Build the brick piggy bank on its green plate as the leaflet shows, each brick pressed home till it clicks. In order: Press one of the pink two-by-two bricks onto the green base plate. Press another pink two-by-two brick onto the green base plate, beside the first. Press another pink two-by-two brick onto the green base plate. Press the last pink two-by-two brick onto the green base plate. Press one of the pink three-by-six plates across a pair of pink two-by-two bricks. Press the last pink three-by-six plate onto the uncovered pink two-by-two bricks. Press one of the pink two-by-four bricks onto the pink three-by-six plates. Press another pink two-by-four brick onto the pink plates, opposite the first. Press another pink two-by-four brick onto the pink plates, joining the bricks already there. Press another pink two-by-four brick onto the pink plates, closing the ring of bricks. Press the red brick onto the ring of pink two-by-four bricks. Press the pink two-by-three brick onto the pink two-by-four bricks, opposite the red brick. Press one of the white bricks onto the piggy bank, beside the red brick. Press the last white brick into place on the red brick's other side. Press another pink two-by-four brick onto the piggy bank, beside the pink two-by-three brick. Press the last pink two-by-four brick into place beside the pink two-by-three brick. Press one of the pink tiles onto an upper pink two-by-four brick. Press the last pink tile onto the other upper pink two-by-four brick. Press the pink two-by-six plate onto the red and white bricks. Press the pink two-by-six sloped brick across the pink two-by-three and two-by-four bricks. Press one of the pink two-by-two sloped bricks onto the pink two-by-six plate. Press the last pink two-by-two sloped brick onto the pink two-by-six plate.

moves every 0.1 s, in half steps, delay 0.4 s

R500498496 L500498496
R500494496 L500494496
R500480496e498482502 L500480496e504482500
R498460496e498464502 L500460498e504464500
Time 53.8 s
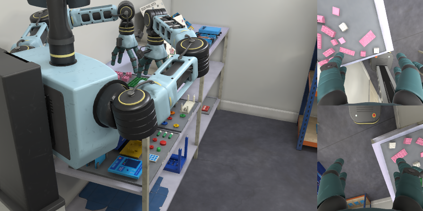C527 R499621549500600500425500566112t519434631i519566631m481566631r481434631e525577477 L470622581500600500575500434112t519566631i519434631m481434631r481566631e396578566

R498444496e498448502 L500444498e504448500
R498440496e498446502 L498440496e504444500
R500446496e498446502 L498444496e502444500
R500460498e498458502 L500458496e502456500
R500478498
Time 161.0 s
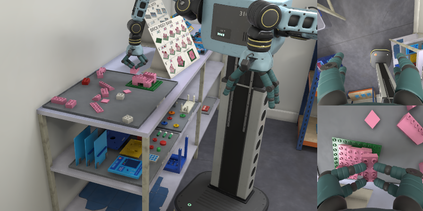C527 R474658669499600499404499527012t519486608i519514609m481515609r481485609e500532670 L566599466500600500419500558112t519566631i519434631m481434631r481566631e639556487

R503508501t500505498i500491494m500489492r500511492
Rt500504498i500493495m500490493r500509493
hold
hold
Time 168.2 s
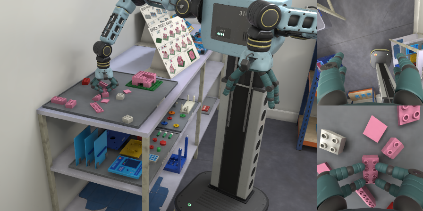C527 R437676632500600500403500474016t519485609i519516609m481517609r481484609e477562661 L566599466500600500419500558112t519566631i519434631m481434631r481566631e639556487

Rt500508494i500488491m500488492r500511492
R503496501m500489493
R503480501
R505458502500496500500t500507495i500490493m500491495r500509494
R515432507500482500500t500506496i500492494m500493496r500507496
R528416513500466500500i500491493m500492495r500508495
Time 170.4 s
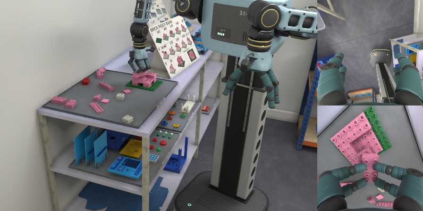C527 R482658655499600500571500429012t519487608i519515609m481516609r481486609e498529666 L566599466500600500419500558112t519566631i519434631m481434631r481566631e639556487

R510510505500490500500
R505510502t500505497i500490493m500491494r500510493
R503508501t500504498i500492494m500493495r500508494
hold
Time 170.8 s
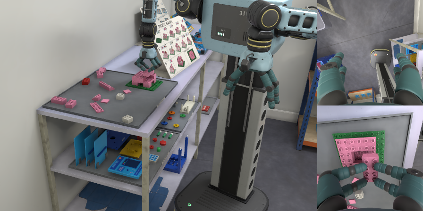C527 R490659658500600500591500459012t519487608i519515609m481516609r481486609e500528667 L566599466500600500419500558112t519566631i519434631m481434631r481566631e639556487

R501502502
hold
hold
hold
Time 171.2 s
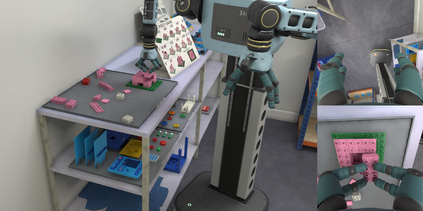C527 R491661659500600500592500461012t519487608i519515609m481516609r481486609e500530669 L566599466500600500419500558112t519566631i519434631m481434631r481566631e639556487

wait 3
R501500497496500501500
R500502494492500501500
R500504494
R501508497
R500518500
R501528502
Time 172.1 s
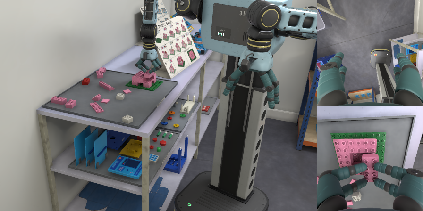C527 R490661659500600499592500461012t519487608i519515609m481516608r481486609e500531669 L566599466500600500419500558112t519566631i519434631m481434631r481566631e639556487

R501528504
R502520506
R501510504
R501504502
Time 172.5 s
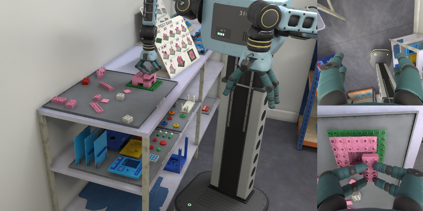C527 R490663658500600497592499461012t519487608i519515609m481516608r481486609e499532669 L566599466500600500419500558112t519566631i519434631m481434631r481566631e639556487

R502504499
R502506499
R503512501
R503518501
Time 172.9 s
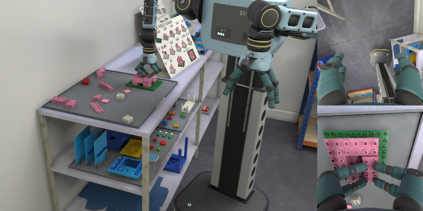C527 R490667659500600496592499461012t519487608i519515609m481516608r481486609e499536673 L566599466500600500419500558112t519566631i519434631m481434631r481566631e639556487

R503526501498500501500i500491494m500492495r500509493
R501532502t500506496i500490494m500490494r500510494
R501530502498500501500i500489493m500489493r500511494
hold
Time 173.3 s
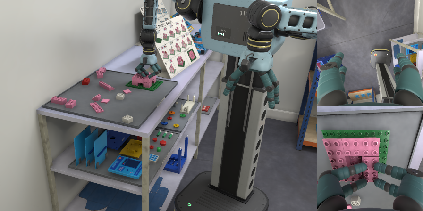C527 R490667658500600496592499461012t519487608i519515608m481516608r481486608e499538673 L566599466500600500419500558112t519566631i519434631m481434631r481566631e639556487

hold
Ri500490495m500490495
hold
R501522502t500505498i500492496m500492496r500509496
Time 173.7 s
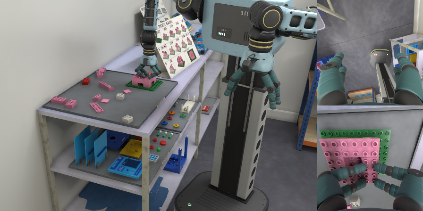C527 R490669658498600496592500461012t519486606i519514606m481515606r481485607e500539675 L567600465500600500419499558112t519566631i519434631m481434631r481566631e639556487

R503512501t500502499i500497499m500497499r500503499e508512510
R502500499t500499500i500501500m500501500r500499500e511500507
R502490499500500500500e511490500
R502480499
R502458499m500499500r500501500
R504444499m500499500
